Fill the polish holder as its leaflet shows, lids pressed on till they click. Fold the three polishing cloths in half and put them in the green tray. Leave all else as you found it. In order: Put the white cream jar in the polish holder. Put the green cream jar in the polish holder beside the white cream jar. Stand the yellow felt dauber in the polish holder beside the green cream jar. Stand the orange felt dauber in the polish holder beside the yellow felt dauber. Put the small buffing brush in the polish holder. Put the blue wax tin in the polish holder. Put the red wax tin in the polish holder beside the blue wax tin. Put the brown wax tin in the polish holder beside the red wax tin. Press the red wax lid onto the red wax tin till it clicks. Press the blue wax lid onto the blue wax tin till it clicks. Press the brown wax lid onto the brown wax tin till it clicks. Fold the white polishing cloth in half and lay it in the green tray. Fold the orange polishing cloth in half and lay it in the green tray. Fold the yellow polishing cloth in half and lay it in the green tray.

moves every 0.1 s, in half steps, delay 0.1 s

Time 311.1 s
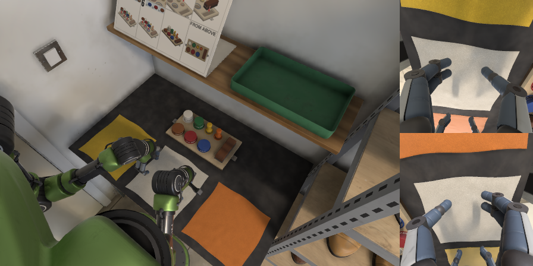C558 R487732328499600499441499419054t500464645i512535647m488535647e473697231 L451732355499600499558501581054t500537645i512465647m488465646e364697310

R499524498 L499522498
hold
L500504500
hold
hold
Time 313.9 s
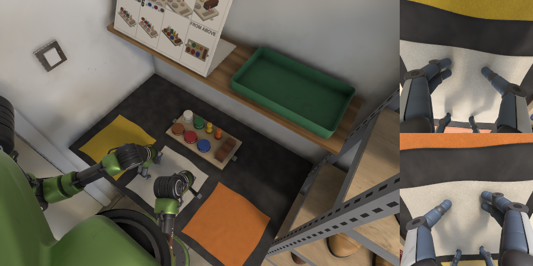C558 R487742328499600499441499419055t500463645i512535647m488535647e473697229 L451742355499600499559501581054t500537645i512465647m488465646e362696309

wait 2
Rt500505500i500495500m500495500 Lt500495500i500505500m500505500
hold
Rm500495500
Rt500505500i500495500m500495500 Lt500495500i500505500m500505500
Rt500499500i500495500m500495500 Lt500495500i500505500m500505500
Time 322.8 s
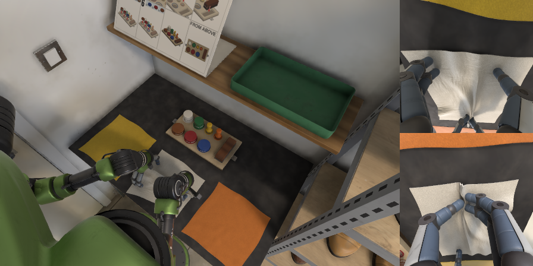C558 R487742328499600499441499419000t500487643i512506644m488503645e473697229 L448742350500600500559500581105t500559645i512433645m488440646e356694309

L502502503t500471500i500524503m500528501
L503502505t500467498i500529501m500531499
L503506505t500475497m500524498
L505506507t500485496i500524497m500518497
L506506508t500495499i500522498
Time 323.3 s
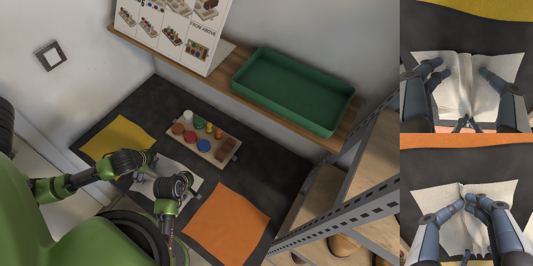C558 R487742328499600499441499419000t500487643i512506644m488503645e473697229 L448742350499600499559501581052t500528644i512450647m488467646e357695309

L507504510t500520502i500506499m500485501
Lt500529503i500492500m500474502
L506504508t500531502i500486501m500472502
L506504508t500528500i500484500m500481500
Lt500522498i500490500m500488499
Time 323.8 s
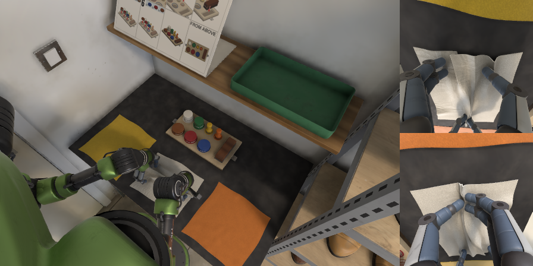C558 R487742328499600499441499419000t500487643i512506644m488503645e473697229 L449742351500600500559500581073t500544646i512452647m488454647e358695309

Lt500508499i500491499m500489499
Lt500498500
Lt500494501i500492499m500499500
Lm500503500
Lt500496500
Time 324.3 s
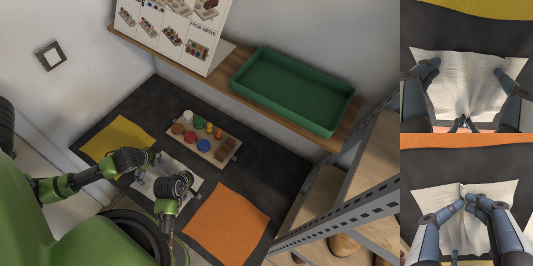C558 R487742328499600499441499419000t500487643i512506644m488503645e473697229 L449742352500600499559501581099t500560645i512446646m488441646e359695309

Lt500496500
hold
Li500496500
hold
L497498500
L497492500i500497500
L499484498t500499501
L500474500t500500501i500502500
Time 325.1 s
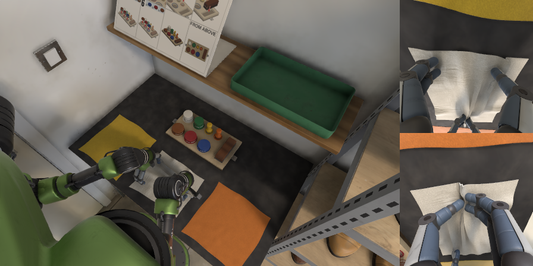C558 R487742328499600499441499419000t500487643i512506644m488503645e473697229 L449742352500600500559501581095t500555645i512441646m488444646e358695309

L500476500t500501500i500503500
L500484500i500504500
hold
hold
hold
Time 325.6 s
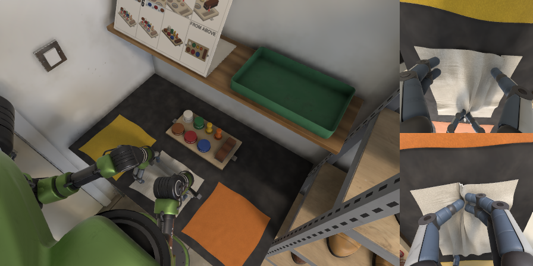C558 R487742328499600499441499419000t500487643i512506644m488503645e473697229 L449738352500600500559500581094t500556646i512444646m488444646e359695309

hold
hold
hold
L501500502
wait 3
L503496500t500496500i500505500m500505500
L505494504t500488500i500513500m500513500
L506494505t500488500i500513500m500513500
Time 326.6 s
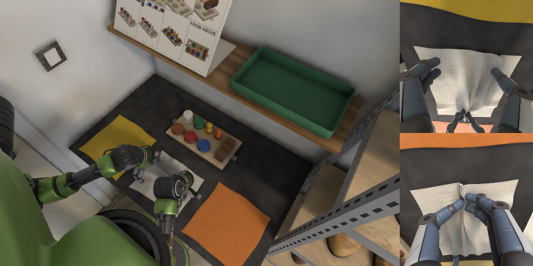C558 R487742328499600499441499419000t500487643i512506644m488503645e473697229 L449738352500600500559500581092t500555645i512446646m488445646e359695309

L507496507t500488500i500513500m500513500
L508498509t500488500i500512500m500513500
L507498510t500488500i500512500m500512500
L507500510t500496500i500503500m500503500
L507500510t500487498i500510499m500510499
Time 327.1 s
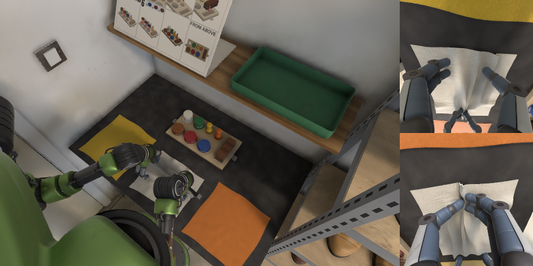C558 R487742328499600499441499419000t500487643i512506644m488503645e473697229 L451737354500600500559500581054t500536646i512465646m488465646e361696309

L506502508t500498500i500501500m500501500
L506502508t500487497i500510499m500510499
L505504507t500502501i500500501m500500501
hold
L502504503
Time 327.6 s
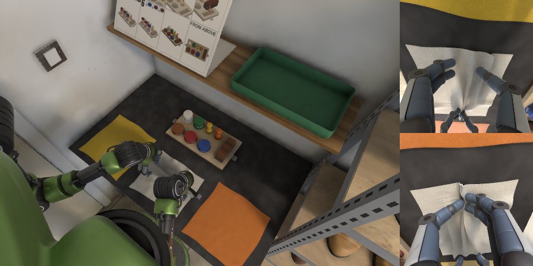C558 R487742328499600499441499419000t500487643i512506644m488503645e473697229 L452737356500600500559500581035t500525644i512473646m488473646e363697309

L501504502
L500504500
L500506500
hold
L500506500
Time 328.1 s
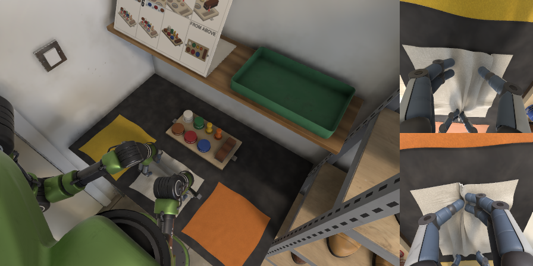C558 R487742328499600499441499419000t500487643i512506644m488503645e473697229 L452738356500600500559500581043t500531646i512471647m488470647e363697309

L499508498
L499512498
L500514497
L502514499
L502512499
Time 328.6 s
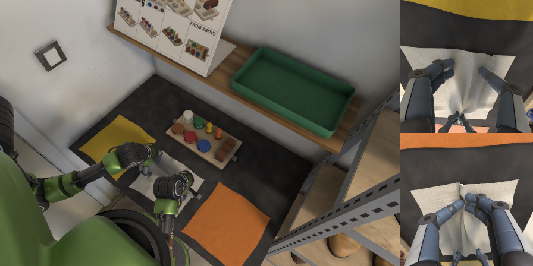C558 R487742328499600499441499419000t500487643i512506644m488503645e473697229 L452740356500600500559500581043t500531646i512471647m488470647e363697309

L502510499
hold
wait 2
Lt500495500i500505500m500505500
hold
Lt500495500
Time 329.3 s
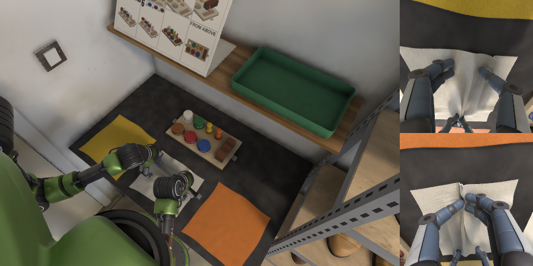C558 R487742328499600499441499419000t500487643i512506644m488503645e473697229 L452741356500600500559500581042t500530646i512471647m488471647e363697309

Lt500494500i500506500m500506500
Lt500494500m500506500
Lt500494500i500501500m500506500
Lt500493499m500506499
Lt500498499m500506499
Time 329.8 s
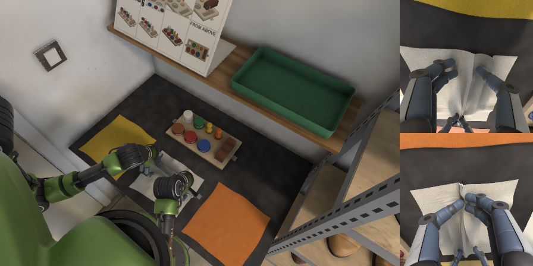C558 R487742328499600499441499419000t500487643i512506644m488503645e473697229 L452741356500600500559500581033t500525646i512471647m488478647e363697309

Lm500506499
Lm500505500
Li500501500m500504500
Lm500504500
Lm500504500
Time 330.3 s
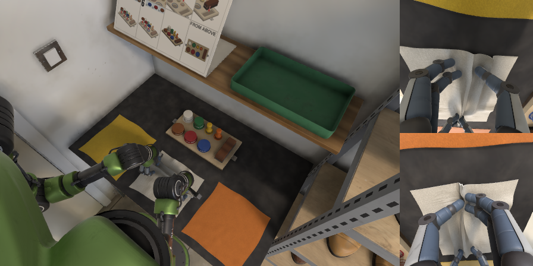C558 R487742328499600499441499419000t500487643i512506644m488503645e473697229 L452742356500600500559500581028t500524645i512471647m488485646e363697310

Lm500504500
Lm500504500
Lm500504500
Lm500504500
Lm500505500
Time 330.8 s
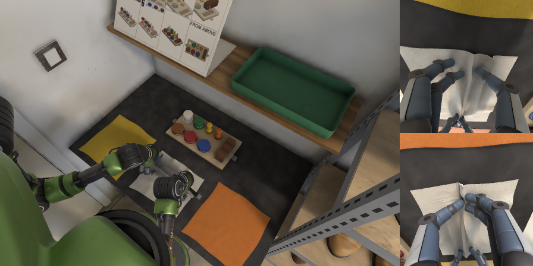C558 R487742328499600499441499419000t500487643i512506644m488503645e473697229 L452742356500600500559500581026t500524645i512471647m488490647e363697310

Lm500505500
Lm500501500
Lt500494499i500505499m500505498
Lt500488496i500510498m500509496
Lt500484494i500513497m500513494
Lt500487495i500514497m500511495
Lm500507497
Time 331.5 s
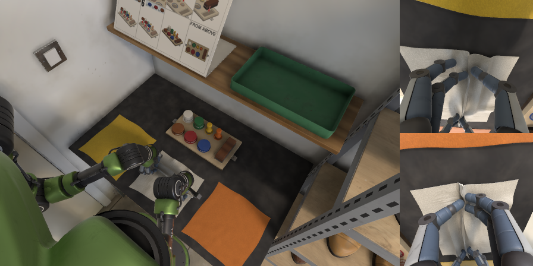C558 R487742328499600499441499419000t500487643i512506644m488503645e473697229 L452742356500600500559501581009t500514642i512476646m488499644e363697309

Lt500493498i500507498m500507497
Lt500493498i500504499m500508497
Lt500493498m500509497
Lt500492498i500502500
Lt500492497i500502500m500510496
Lt500491497i500502500
Li500502500m500511496
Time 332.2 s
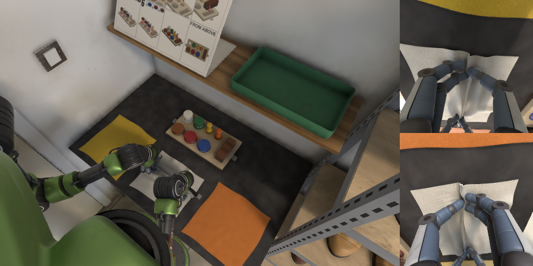C558 R487742328499600499441499419000t500487643i512506644m488503645e473697229 L452742356500600500559500581000t500511642i512489643m488500645e363697309

Li500502500
R500500500 L500500500t500490496m500512495
R500498500 L500496500i500502500
R500494500 L500494500m500512495
R500492500i500493497 L499490498t500489496
R500488500 L499486498
R499484498 L498482497i500501499
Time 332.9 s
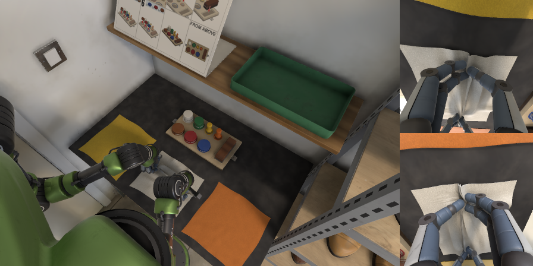C558 R487741328499600499441499419000t500488643i512506644m488503645e473697229 L452741356500600500559500581000t500510643i512492643m488500646e363697309

R499480498 L498480497t500489495i500502500m500513494
R499478498 L498478497
R500474500 L497476495
R500474500 L498472497
R499474498 L498474497t500488495
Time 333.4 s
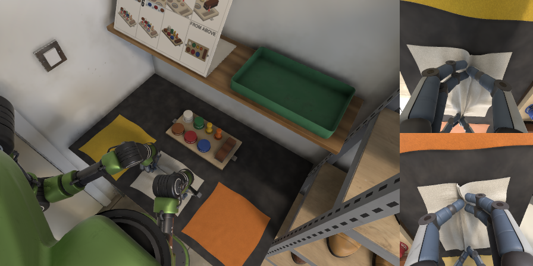C558 R487737328499600499441499419000t500488643i512505644m488502645e473697229 L452737355500600500559500581000t500510643i512493643m488499646e363697310

R499478498 L498476497
R499484498 L498484497
Li500501499
Li500502499
hold
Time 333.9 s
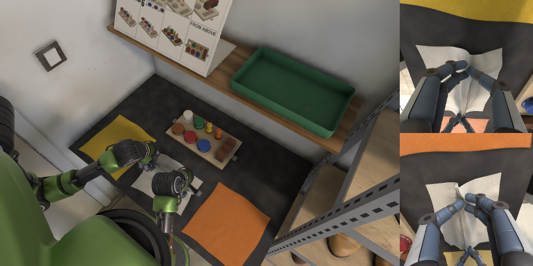C558 R487733328499600499441499419000t500488643i512505644m488502645e473697230 L452733355500600500559500581000t500509644i512493643m488499647e363697310

hold
R503502500 L503504505498500501500
R505506504 L508510511
R506512508 L513518518497500502500
R506516508 L514524520495500503500
R506518508 L514526520495500503500
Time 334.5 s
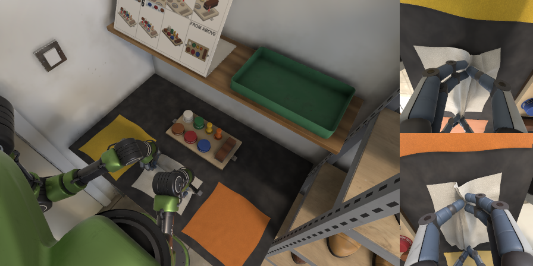C558 R487734328499600499441499419000t500488643i512505644m488502645e473697231 L453735356499600499559502581000t500509644i512494643m488499647e365697310

R505518507 L511528516495500503500
R503518505 L509528513495500503500
R502514503 L506524508
R501510502 L503520505497500502500
L501514502
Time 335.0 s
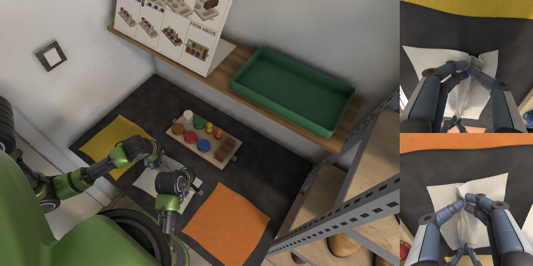C558 R488738330499600499441499419000t500488643i512505644m488502645e473697232 L455740360497600495559506581000t500509644i512494643m488499647e370698311

L500510500
hold
hold
hold
L498504497498500501500t500491495i500499500m500510494
L497504495497500502500t500501499i500493502m500497498
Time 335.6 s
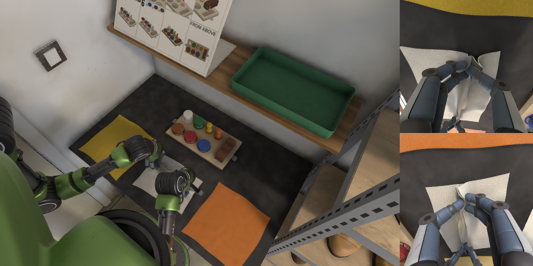C558 R488739330499600499441499419000t500488643i512505644m488502645e473697232 L455742360496600494559507581000t500509644i512494643m488499647e371698311

L495502493495500503500t500512501i500485503m500482500
L494500492496500505500t500517503i500484504m500477501
L494498492496500505500t500518503i500488502m500476501
L495500493495500503500t500517503m500486501
R500500500 L497500495495500503500t500515502m500495500
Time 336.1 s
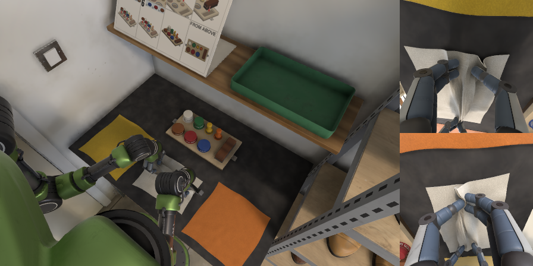C558 R488739330499600499441499419000t500488643i512505644m488502645e473697232 L454742359493599491558511580024t500519644i512478646m488477646e372698312

L497502495495500503500t500515502
L497502495m500501500
L497502495t500513503
L497502495t500503502i500502500m500502500
Lt500495500i500505499m500505499
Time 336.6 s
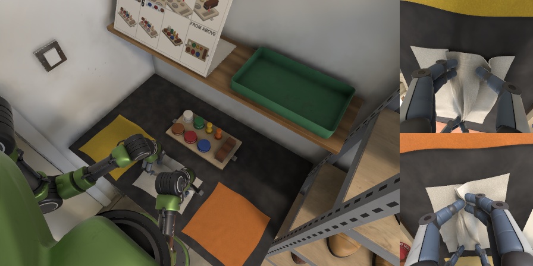C558 R488739330499600499441499419000t500488643i512505644m488502645e473697232 L454741357492599489558513580033t500526645i512476646m488475646e372699312

L498504497t500489497i500508498m500508498
hold
Lt500494499m500503500
Lt500500501i500501501
Lt500502502m500499501
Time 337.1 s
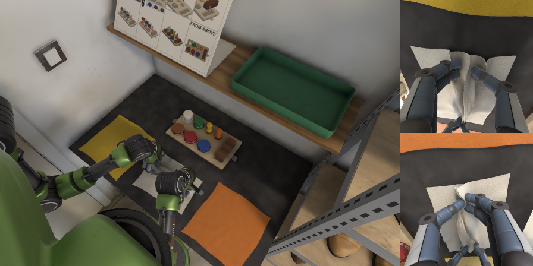C558 R489739330499600499441499419000t500488643i512505644m488502645e473697232 L453742357492599489558514580016t500517643i512484645m488482645e371698312

Li500499501
Lt500502501
Lt500502501
L500496500502500499500
L499488498505500497500t500504502i500498501m500499501
L498482497508500494500t500504501i500496501m500497501
L495480496511500492500t500504501
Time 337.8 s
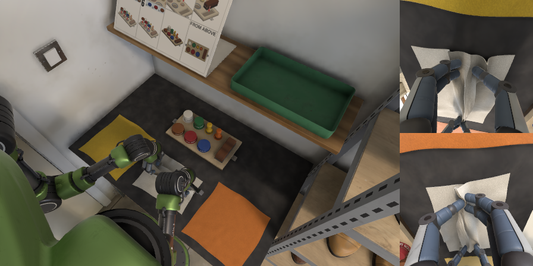C558 R489739330499600499441499419000t500488643i512505644m488502645e473697232 L453740357493599490558512580021t500520645i512482646m488481646e371698312

L494482492513500491500i500497500
L492490489513500491500t500501500
L492500489510500490500
L492510491
L495516493505500497500
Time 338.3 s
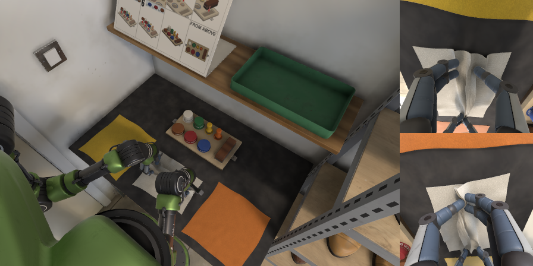C558 R489739330499600499441499419000t500488643i512505644m488502645e473697232 L452738356499600498559502581026t500522645i512479646m488479647e365697310

L498518497
L499518498i500498501
L498518497
L497518500i500495503
Li500494504m500499500
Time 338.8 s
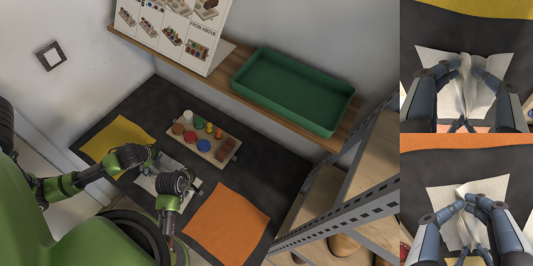C558 R488739330499600499441499419000t500488643i512505644m488502645e473697232 L452740355500600500559500581025t500522645i512481645m488479646e363696310

Li500498501
L497506500m500497501
Li500501499
Lm500496502
Lt500496500i500505500m500501502
L496506498t500495500m500502501
L495504496t500495500m500503501
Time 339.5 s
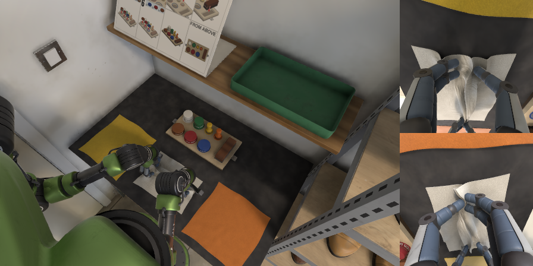C558 R488739330499600499441499419000t500488643i512505644m488502645e473697232 L452742355500600500559500581025t500522645i512479646m488480646e362696309

L494504495t500495500i500499500m500504500
L494504495t500495500m500504500
L494504495t500495500m500504500
L493504493t500495500m500504500
L493504493t500495500m500504501
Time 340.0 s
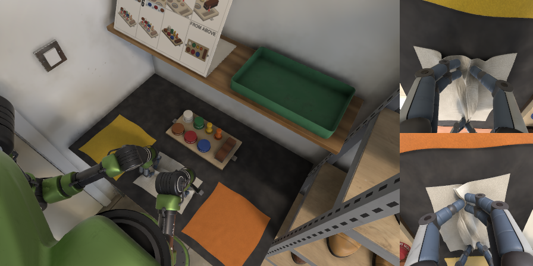C558 R488739330499600499441499419000t500488643i512505644m488502645e473697232 L452742354500600500559500581014t500515646i512481646m488485646e361696309

L493504493t500494500m500504501
L494504495t500494500m500504501
L494504495t500494499m500505500
Lt500494499m500505500
Lt500495499m500505500
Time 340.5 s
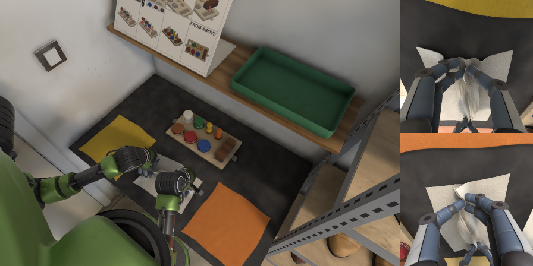C558 R488739330499600499441499419000t500488643i512505644m488502645e473697232 L451741353500600500559500581006t500509646i512480646m488490647e360696309

Lt500497499i500501500m500501500
L497506500t500492496i500506498m500506497
Lt500486493i500511497m500510495
Lt500483491i500513496m500513494
Li500509497
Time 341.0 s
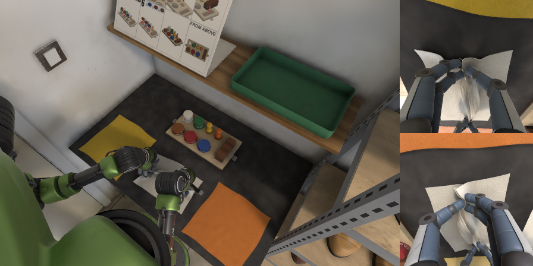C558 R488739330499600499441499419000t500488643i512505644m488502645e473697232 L451742353500600500559500581001t500505645i512483645m488492646e360696309

hold
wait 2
L497500500
R500496497 L497496500
R500494497 L498490501
R498490497502500499500 L498484501
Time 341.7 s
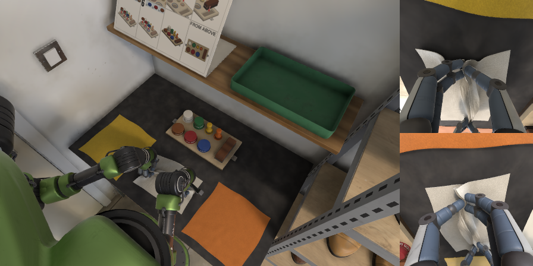C558 R489739330499600499441499419000t500488643i512505644m488502645e473697232 L450741353500600500559500581000t500505645i512486645m488492646e360696309

R498486497 L501478502
R498482497 L501474502
R498474497 L501468502
R498468497 L501462502
R498462497 L501458502
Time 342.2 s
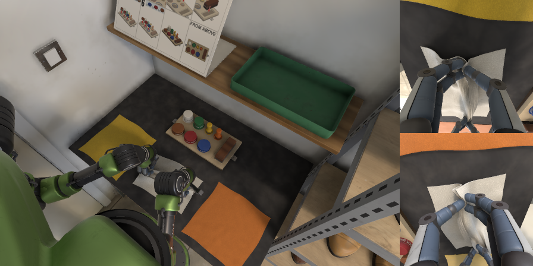C558 R488736330500600500441500419000t500488643i512505644m488502645e473697231 L450737353500600500559500581000t500504645i512486644m488492646e361696309

R498460497 L501458502
R498460497 L500456503
R498460497 L500456503
R498460497 L500456503
R498460497 L501458502
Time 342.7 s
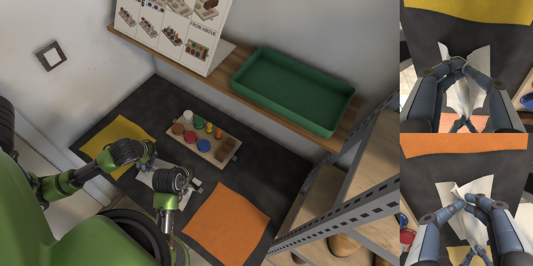C558 R488728329500600500441500419000t500488643i512505644m488502645e473698233 L451729354500600500559500581000t500504645i512486644m488492646e363697310

R499460496 L502456503
R499458496 L501458502
R498458497 L501456502
R498460497 L501458502
R498466497 L500464503
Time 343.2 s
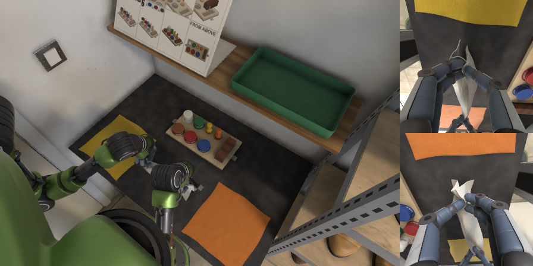C558 R488719329500600500441500419000t500488643i512505644m488502645e473698236 L451720355500600500559500581000t500504645i512486644m488492646e367698311

R498474497 L500472503
R499484498 L500482500
R499492498
L499496498
hold
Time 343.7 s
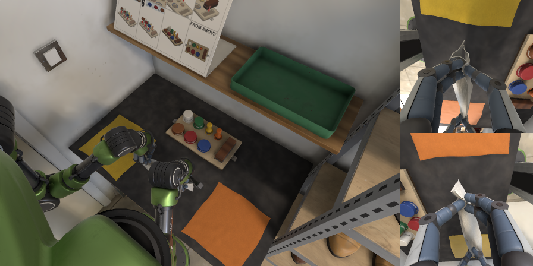C558 R488715328500600500441500419000t500488643i512505644m488502645e473699238 L451715355500600500559500581000t500504645i512486644m488492646e370698312

hold
hold
hold
hold
L498498497
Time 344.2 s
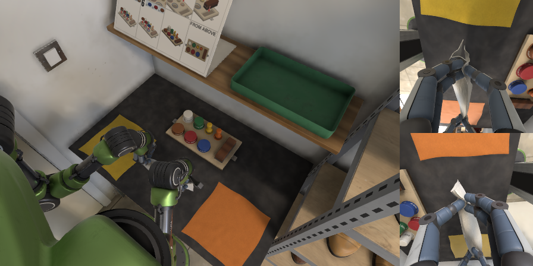C558 R488715328500600500441500419000t500488643i512505644m488502645e473699238 L451714355500600500559500581000t500504645i512486644m488492646e370698312

hold
hold
L499500498
hold
hold
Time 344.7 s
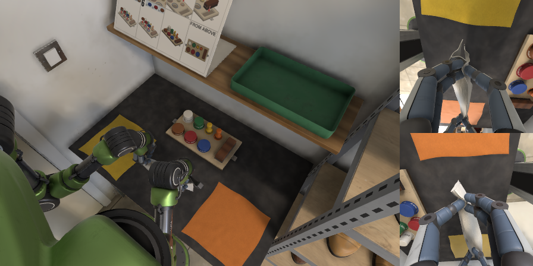C558 R488715328500600500441500419000t500488643i512505644m488502645e473699238 L451714355500600500559500581000t500504645i512486644m488492646e370698312

hold
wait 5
R499498498
R499492498 L499494498
R499484498e499486498 L499484498e500486500
R499472498e500472497 L499470498e499472498
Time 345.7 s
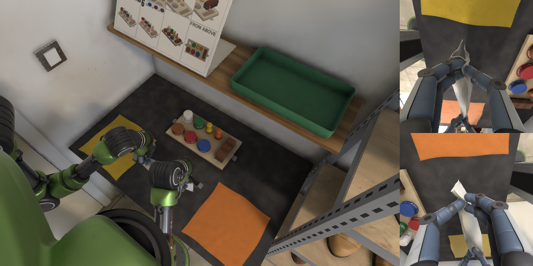C558 R488714328500600500441500419000t500488643i512505644m488502645e473699238 L451714355500600500559500581000t500504645i512486644m488492646e370698312

R499460498e499456496 L500458500e497456500
R499448498e499448498 L499448498e499448498
R499436498e500444503 L499438498e503444500
R500428500e500444507 L499430498e507444503
R500432500e501444504 L499432498e504444502
